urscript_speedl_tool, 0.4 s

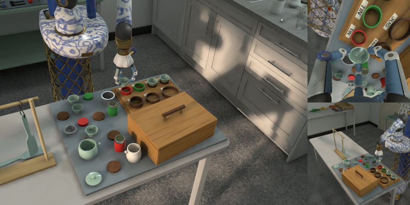R -96 852 1179, -1 100 0, 50 0 -86, 49, tips 0 -31 146, 28 16 147, -28 16 146. Base. Camera 979, 4 64 77, 100 -6 0

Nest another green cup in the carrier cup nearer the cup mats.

speedl(in_tool([0.242, -0.007, 0.003, 0.00, 0.00, 0.00]), a=5)
rq_move(195)
set_thumb([0.000, 0.000, 0.000])
set_index([0.000, 0.000, 0.000])
set_middle([0.000, 0.000, 0.000])
set_base([0.000, 0.000, 0.000])
